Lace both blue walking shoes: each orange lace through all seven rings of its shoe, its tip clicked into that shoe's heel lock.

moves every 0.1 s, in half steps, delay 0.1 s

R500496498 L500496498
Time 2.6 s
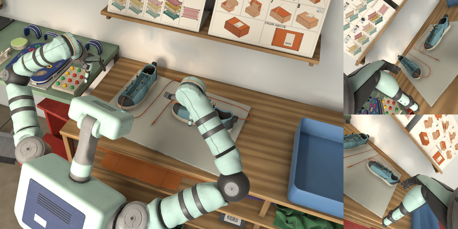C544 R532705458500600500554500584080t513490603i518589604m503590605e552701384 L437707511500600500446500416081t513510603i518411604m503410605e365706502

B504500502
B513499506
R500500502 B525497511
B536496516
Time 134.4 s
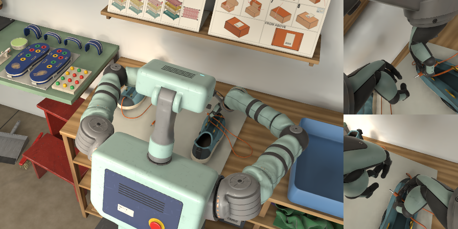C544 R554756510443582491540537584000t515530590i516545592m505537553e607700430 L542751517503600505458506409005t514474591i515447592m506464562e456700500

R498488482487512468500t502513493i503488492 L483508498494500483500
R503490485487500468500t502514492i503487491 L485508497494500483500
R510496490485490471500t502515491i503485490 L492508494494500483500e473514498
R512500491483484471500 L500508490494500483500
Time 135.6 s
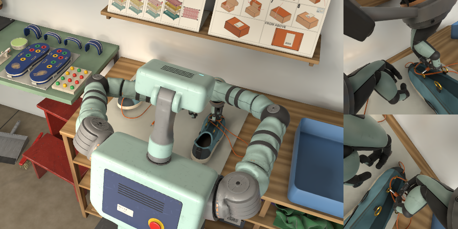C544 R559758504496594465548532582000t514530590i516545592m506537552e591689440 L541757513540591492461509408005t514474591i515447592m506464562e440712499

hold
hold
hold
hold
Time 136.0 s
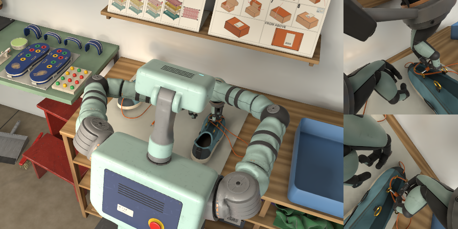C544 R559758504496594465548532582000t514530590i516545593m506537552e591689440 L541757513540591492461509408005t514474591i515447592m506464562e440712498

L503496497
hold
hold
hold
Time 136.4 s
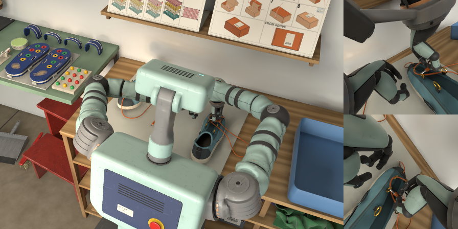C544 R560758504496594465548532582000t514530590i516545593m506537552e591689440 L541757513540591492461509408005t514474591i515447592m506464562e440712498

hold
R500498498493500487500 L490498502496502493500
R498498498488500476500 L481500506493504485500
R500498498489500478500t503509496i502491493 L479500507495502489500
R503496495492500483500t503510496i502489492 L483498506
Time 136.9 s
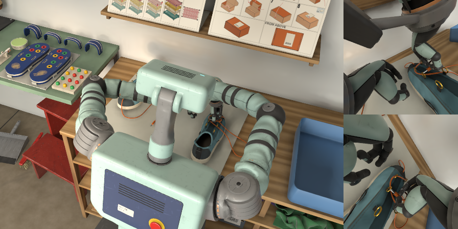C544 R560759504504592461551532580000t514530590i516545593m506537552e587689443 L540757513545589489460508409005t514474591i515447592m506464562e436713498

R505498495496500491500t503512495i503488491 L492498502
R503498495499500496500t502511495i502489492
Rt502507497i501492494
Rt502508496i502491493
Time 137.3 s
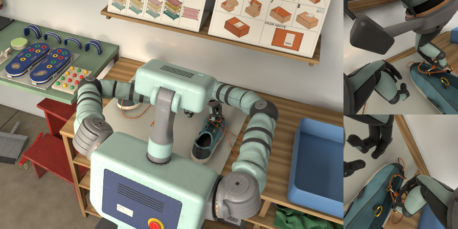C544 R560758504511590457553531579000t515530590i516545593m506537552e583688444 L537758515546588488460509409005t514474591i515447592m506464562e433713497

Rt502507497i502492494
hold
L500496498
hold
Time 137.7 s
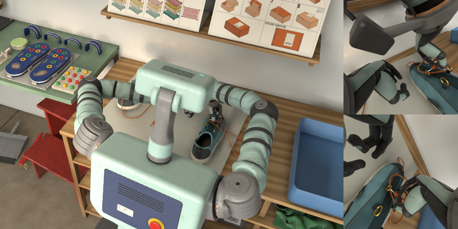C544 R560758504512590457553531579000t515530590i517545592m506537552e583688444 L537758515546588488460509409005t514474591i515447592m506464562e433713497

hold
hold
R502498498
R503496497
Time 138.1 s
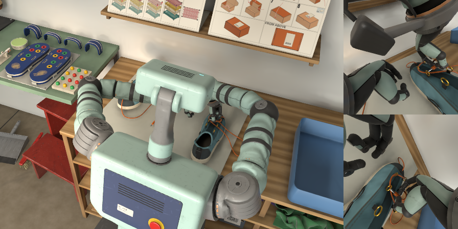C544 R560758504512590457553531579000t515530590i518545592m506537552e583688444 L537757515546588488460509409005t514474591i515447592m506464562e433713497

hold
hold
hold
R500500498500498498500 L503498493506500499500
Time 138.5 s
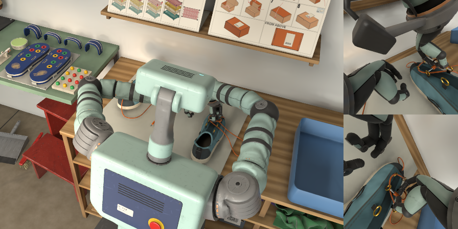C544 R561758504512590457553531579000t515530590i518545592m506537552e583688444 L537757515546588488460509409005t514474591i515447592m506464562e433713497

R498504498498498498500 L508500490511498495500
R494506499502498510500 L516500488513498495500
R490508502508500519500t503509496i500491493 L522498487512498497500
R492506502508500519500t504511495i500489492 L524498486512498497500
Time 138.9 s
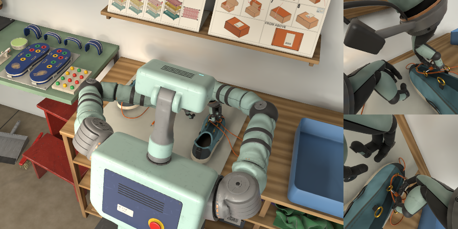C544 R560759504510590458551532580000t515530590i518545592m506537552e584689444 L539758513549587494461516409005t514474591i515447592m506464562e434716497

R494504499508500517500t504512494i501488492 L518500488512498497500
Rt505514493i502487491 L510500492508498498500
R498500498501500504500t505516492i503486490
Rt505516491i503486489 L500496498502500500500
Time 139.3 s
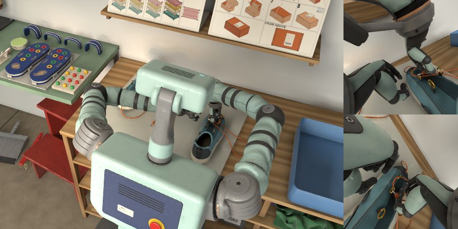C544 R559761505500593463548533581000t514530590i516545592m506537552e588691442 L543758511550587502463523410005t514474591i515447592m506464562e438720496

Rt506516491 Le502494502
hold
hold
hold
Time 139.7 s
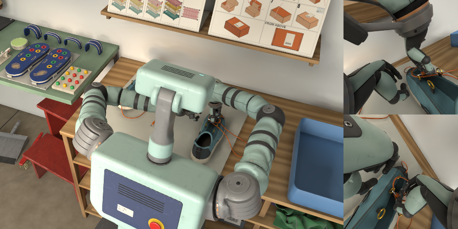C544 R558761505499593463548533581000t513530590i516545592m506537552e588691442 L543758511550586502463524410005t514474591i515447592m506464562e438720496

hold
hold
L498498500
hold
hold
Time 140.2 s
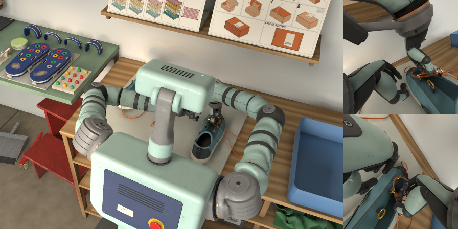C544 R558761505499593463547533581000t513530590i516545592m506537552e588691442 L543758512550587502463524410005t514474591i515447592m506464562e438720496

hold
R496492499t507520488i504483486
R496484501500500500500t507521487i505482485
R494482501503500503500
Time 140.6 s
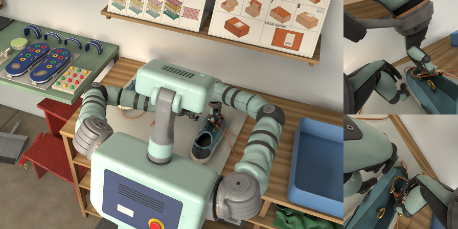C544 R558760505499593463547533581000t514530590i516545592m506537552e588691442 L543758512550587502463524410005t514474591i515447592m506464562e438720496

R495482503504502509500
R495482505508504517500
R494484508511504520500t502519488i504484488
R494484508511502522500t501515491i503488491m500501499
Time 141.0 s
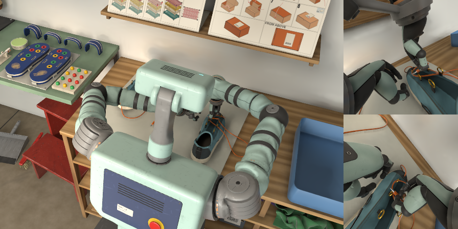C544 R556756507490594467546534582000t518531591i516544591m506537552e591690441 L543758512550586502463524410005t514474591i515447592m506464562e438720496

R493486506511502520500t500510495i502491495
R495492503507502513500t500509495i502492495
Rm500500501
R500496498500500502500
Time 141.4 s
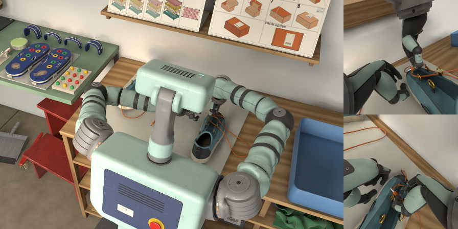C544 R555755509478594473543534584000t518530591i516544591m506538551e595691438 L543758512550587502463524410005t514474591i515447592m506464562e438720496

hold
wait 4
L501496496
hold
hold
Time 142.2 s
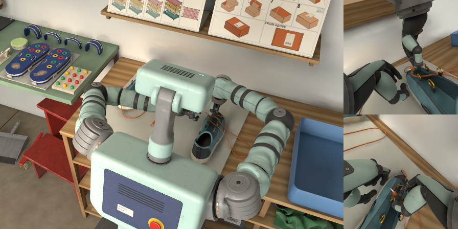C544 R555755509478594473543534584000t518530591i516544591m505538552e595691438 L543758512550587502463524410005t514474591i515447592m506464562e438720496

Rt499510494
hold
R503496495497498495500
R508496492492492483500
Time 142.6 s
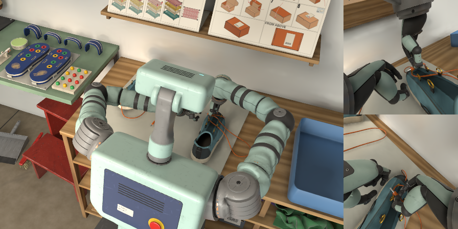C544 R555755509478594473543534584000t518530591i516544591m505538552e595691438 L543758511550587502463524410005t514474591i515447592m506464562e438720496

R514498489488490474500
R514498489486490472500
R512498489486488474500
R514498489486488472500
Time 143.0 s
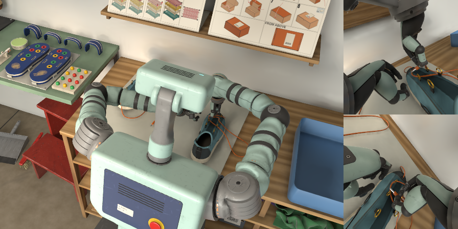C544 R558755507495593464543534584000t518530591i516545591m505538552e590689441 L543758511550587502463524410005t514474591i515447592m506464562e438720496

R512500491486490474500 L498498498
R506504492489494480500 L494498499
R501506494492496483500 L490496502
R497506495495498487500 L483496506
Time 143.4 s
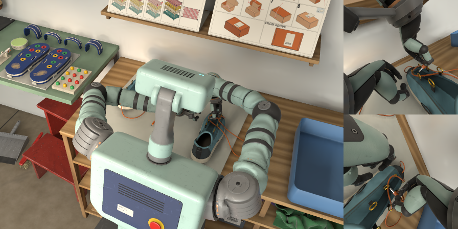C544 R561756505514588455543535583000t518530591i516545591m505538552e584689444 L542758512550587502463524410005t514474591i515447592m506464562e437720496

R497504497496500493500 L483496506
R497502497499500496500 L492496502
hold
L500498498
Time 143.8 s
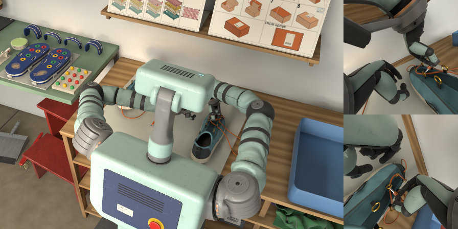C544 R560757504520586453544535582000t518530591i516545591m505538552e580689445 L539758513550586502463524410005t514474591i515447592m506464562e435719496

Rt499510493i502492495
hold
hold
hold
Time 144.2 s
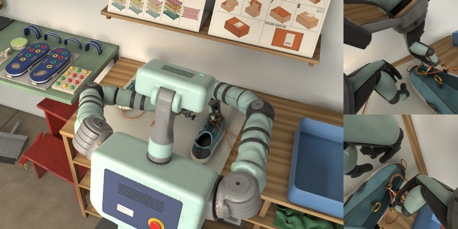C544 R560757504521586453544535583000t517530591i516544591m505538552e580689445 L539758513550586502463524410005t514474591i515447592m506464562e434719496

R502500498507504511500 L509496496497500503500
R502504498513508522500 L517496492495500507500
R499508496514506528500 L521494491494500510500
R494508499513502532500 L521494491494502510500
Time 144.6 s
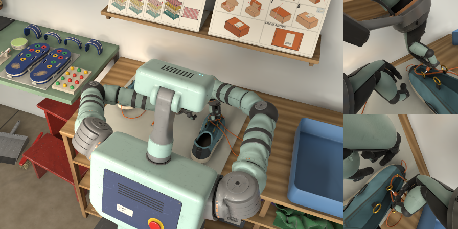C544 R560758505513589457544534583000t517530591i516544591m505538552e585690444 L541758513548588501463521410005t514474591i515447592m506464562e437718497

R494508499512500528500t499512493i502491495 L519496492494502510500
R494504499511500522500 L517496492496500509500
R496500499505500513500t498510494i501492496e515506493 L509496496497500507500
R500498498501500506500i502492495 Le509492504
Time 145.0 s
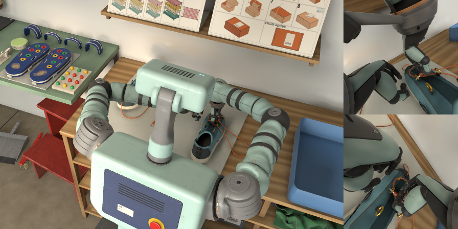C544 R558760505494594465538534586000t517530591i516545592m505538552e593693440 L545758511541591496461514409005t514474591i515447592m506464562e443716498

hold
hold
R499498496 L499496496
hold
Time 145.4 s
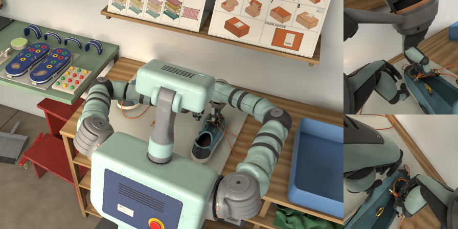C544 R558760506491594466537535586000t514531590i516545592m505538553e594692439 L545758511540591496460513409005t514474591i515447592m506464562e444715499

hold
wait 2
R500496498504502507500 L503496497498500502500
R502496498507506513500 L505496495499500504500
R503498495507506515500 L507496494499500504500
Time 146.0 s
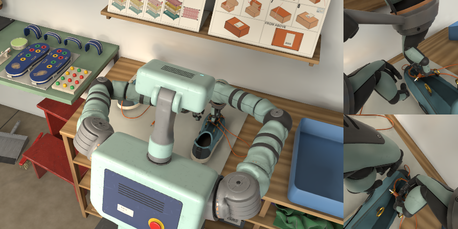C544 R558760506489594467537535586000t514531590i516545592m505538553e595693439 L545758511540592495460512409005t514474591i515447592m506464562e444714499

R502496498505506515500 L507496496499500504500
R500496498505506515500i502490494 L505498497499500506500
R499498496505506513500 L503496497499500504500
R500498498504504509500 L503496497498500502500
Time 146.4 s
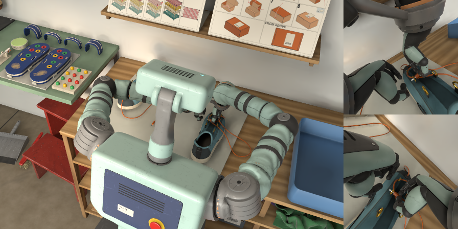C544 R558760506477593472537535586000t514531590i516545592m505538553e599695436 L547758511536593494460510409005t514474591i515447592m506464562e447713499

R500498498
hold
L500496498
hold
hold
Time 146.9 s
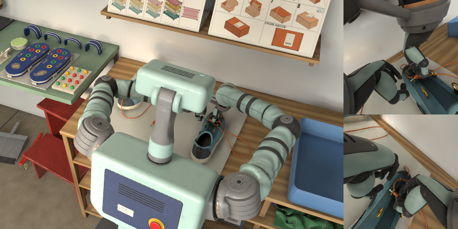C544 R557761506473593474537535586000t514531590i516545592m505538553e601695435 L547758510535593494460509409005t514474591i515447592m506464562e448713499

hold
hold
hold
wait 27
R500496498499502494500 L502498498
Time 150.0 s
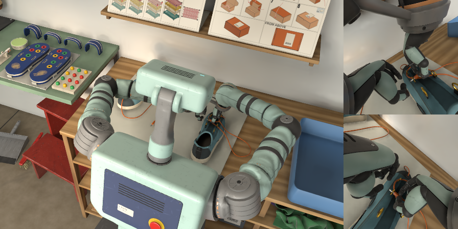C544 R557761506473593474537535586000t514531590i516545592m505538553e601695435 L547758510535593494460509409005t514474591i515447592m506464562e448713499

R498496498498504490500 L503502497
R496498499502504500500 L505504495
R494498499504502509500 L507504494
R492498500505500511500 L507506494
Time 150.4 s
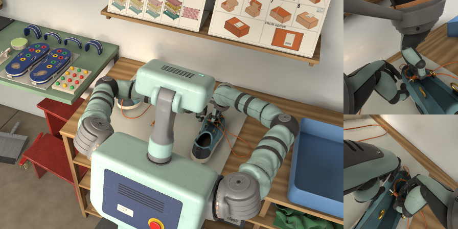C544 R557761506474593475540534585000t514531590i516545592m505538553e600695436 L548759510535593494460509409005t514474591i515447592m506464562e449714499

R490498502504500509500 L507506494
L507504494
R498498498 L503502497
L502500498
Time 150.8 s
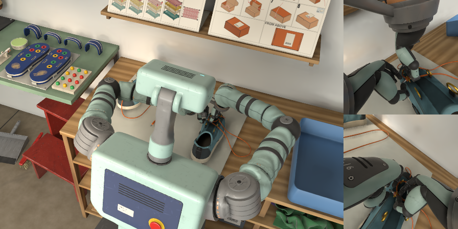C544 R555761507469592477538534586000t514531590i516545592m505538553e601696435 L550761509535593494460509409005t514474591i515447592m506464562e450715499

hold
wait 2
Lt500497500i500503500
Lt500495500i500505500
Li501505500
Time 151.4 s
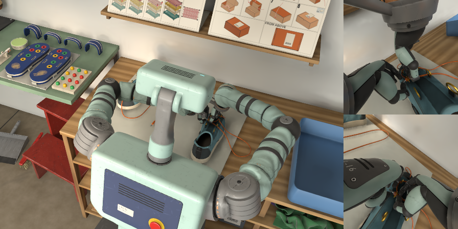C544 R555761507469592477538534586000t514531590i516545592m505538553e601696435 L550761509535593494460509409003t514472591i515449592m506464562e451715499

Lt500497500i501506500
Lt500497500i501506500
Li500505499
Lt500497500i500503499
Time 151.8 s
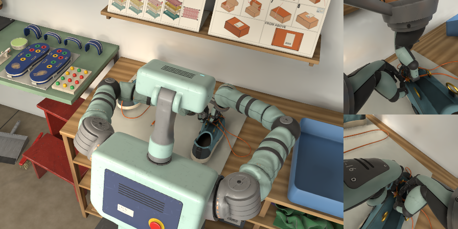C544 R555761507469592477538534586000t514531590i516545592m505538553e601696435 L550761509535593494460509409000t514468591i516456592m506464562e451715499

Lt500501499i500501499
Lt501498498i501504498m500500499
Lt501495496i501507496m500500498
Lt501492496i502508495m500500497
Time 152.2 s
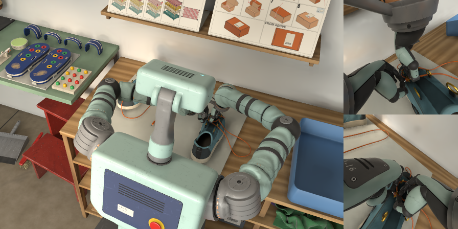C544 R555761507469592477538534586000t514531590i516545592m505538553e601697435 L550761509535593494460509409000t515468590i516457592m506464562e451715499

Lm500500497
Lm500500497
Lm500500497
hold
Lm500500497
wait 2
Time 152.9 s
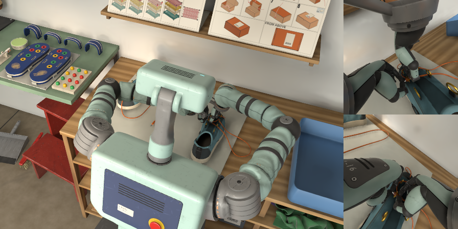C544 R555761507469592477538534586000t514531590i516545592m505538553e601696435 L550761509535593494460509409000t515468590i516457592m506464556e451715499

Lm500499498
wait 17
Rt501507496i501492495 Lt501488493i502511492
Rt500502499i500497499 Lt501485490i503514489
Rt500499500i500501500 Lt502484490
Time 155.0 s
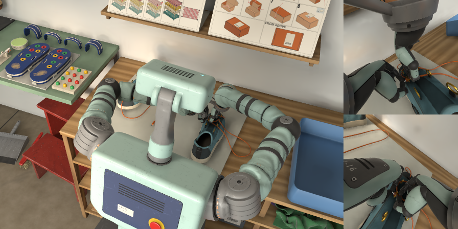C544 R555761507469592477538534586000t514531590i516545592m505538553e601696435 L550761509535593494460509409000t515468590i516457592m506463553e451715499

Rt500499500i500502500 Li503515489
Rt500498500i500503500
Rt500498500i500503500
Rt500495500i500506500m500499501
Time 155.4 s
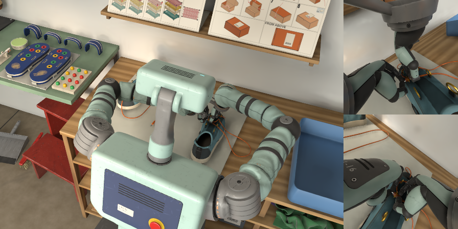C544 R555761507469592477538534586001t514529590i516547592m505538553e601696435 L550761509535593494460509409000t514468590i516457592m506463553e451716499

Ri499505499m500499505
Rt500498500
Rt500501500m500500505
Rm500500505
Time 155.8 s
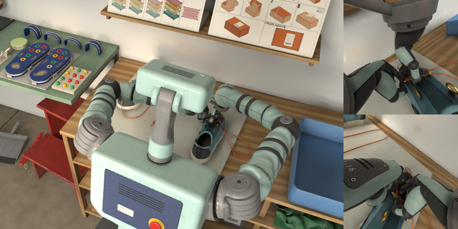C544 R555761507469592477538534586007t514525590i515552592m506537556e601696435 L550761509535593494460509409000t514468590i516457592m506463553e451715499

hold
Rm500500503
Ri500499500 L498498498
L496498501
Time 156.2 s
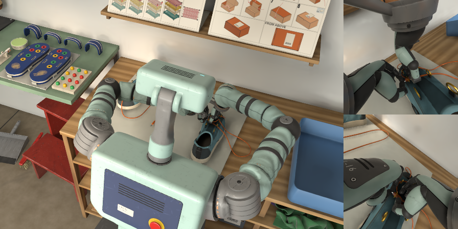C544 R555761507469592477538534586006t514526590i515553592m506537561e601696435 L550761509535593494460509409000t514468590i516457592m506463553e451715499

R502496498 L494496501
R503496495 L492496500
R505496495 L490496500
R507494496 L490496502
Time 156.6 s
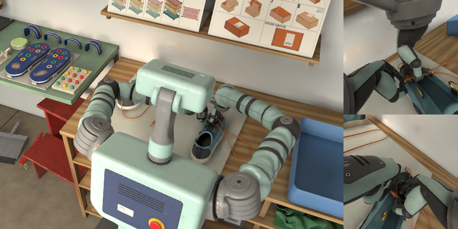C544 R556761506469592477538534586005t514526590i515552592m506537562e601696435 L549761510535593494460509409000t514468590i516457592m506463553e449715499

R509490496 L492498502
R511486495 L492498502
R513486495 L494496499
R513486495 L496496499
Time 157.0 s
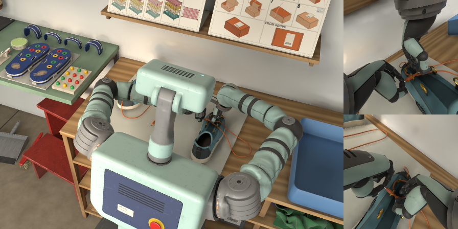C544 R558760506469592477538534586005t514526590i515552592m506537562e602696434 L547761511535593494460509409000t514468590i516457592m506463553e447715499

R507490496
R503494497 L498498498
hold
hold
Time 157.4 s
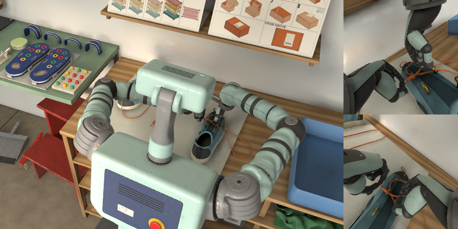C544 R560758506469592477538534586005t514526590i515552592m506537562e604695433 L546761511535593494460509409000t514468590i516457592m506463553e447715499

L500496498
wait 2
R485496505500502498500
R470496511500504498500
R465500510500504498500
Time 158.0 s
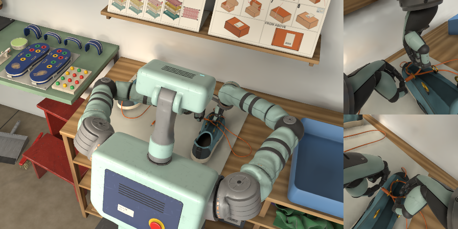C544 R558758507469592477539534585005t514526590i515552592m506537562e602695434 L546761511535593494460509409000t514468590i516457592m506463553e447715499

R469502507500504498500
R478506503
R487510499
R491510496502502500500
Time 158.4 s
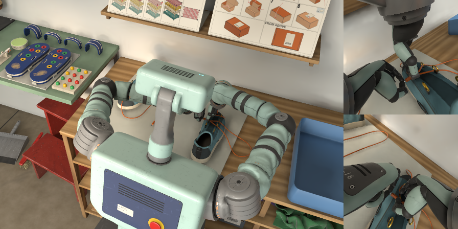C544 R552760509470592477541534584005t514526590i515552592m506537562e597695437 L546761511535593494460509409000t514468590i516457592m506463553e447715499

R493510495
R495504495500500500500
hold
R500496498
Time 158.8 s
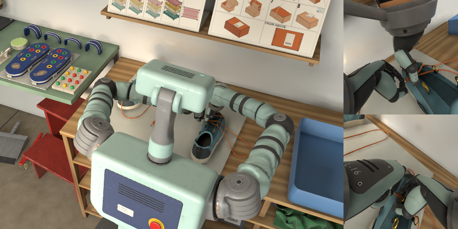C544 R551762508469593478542534584005t514526590i515552592m506537562e596696438 L546761511535593494460509409000t514468590i516457592m506463553e447715499

Rt500502500i500497500
Rt500504500i500495500
hold
Rt501503500i501495500
Rt501498500i501495500
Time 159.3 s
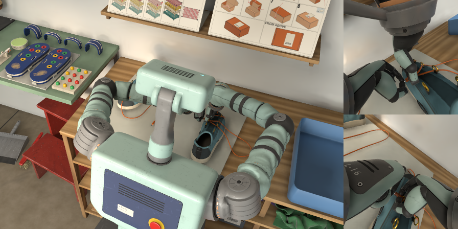C544 R551762508469593478542534584001t514529591i515548592m506537562e596696438 L546761511535593494460509409000t514468590i516457592m506463553e447715499

Rt500499500i500499500
Rt500503498i500497498
Rt500505498i500497497m500500498 L500496498
Ri501496498m500500497
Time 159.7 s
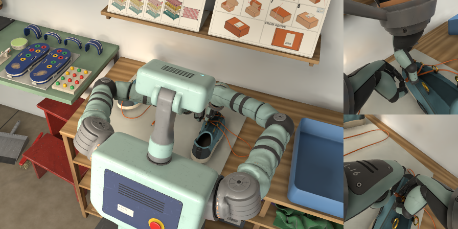C544 R551762508469593478542534584000t515529590i516546592m506537562e596696438 L546761511535593494460509409000t514468590i516457592m506463553e447715499

hold
Rm500500498
Rm500500498
Rt500504499
Lt503488493i503512492
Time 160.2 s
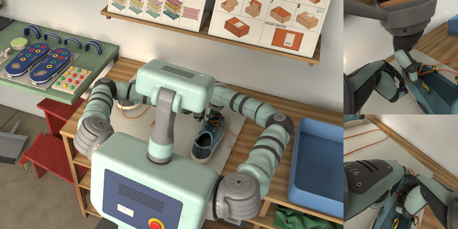C544 R551762508469593478542534584000t515530590i516545592m506537558e596696438 L546761511535593494460509409000t514468590i516457592m506463553e447715499

Lt501496498i501504498
Rm500500501 Lt500501500i500499500
Rt501504498i501496497 Lt500501500
Rt501505498i501495497 Lt500502500i500498500
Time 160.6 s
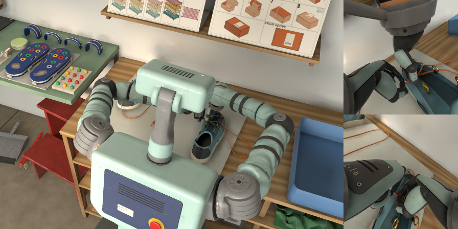C544 R551762508469593478542534584000t514530590i516545592m506537558e596696438 L546761511535593494460509409000t514468591i516457592m506463553e447715499

Ri501494497 Lt500503500i500497500
Lt500506500i499492500m500500502
Rt501507497i501493496m500500499 Li499492500m500500505
Lt500502500m500501506
